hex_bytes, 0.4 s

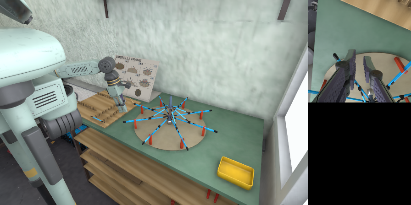R -171 454 733, 23 97 -4, 21 0 98, 14. Base. Camera 562, 0 50 87, 100 1 0

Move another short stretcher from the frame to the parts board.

2A885B8607517BF514E35800800800
